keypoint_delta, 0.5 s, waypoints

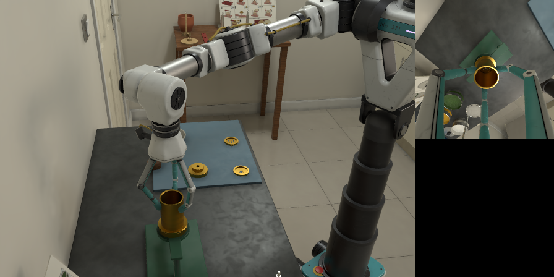R -86 644 730, 0 100 0, 91 0 41, 50, tips 0 -29 198, 29 19 199, -27 15 199. Base. Camera 831, 0 53 85, 100 0 0

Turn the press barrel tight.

R499500505525499567476499430t500541484i443465469m558473469 B500500500
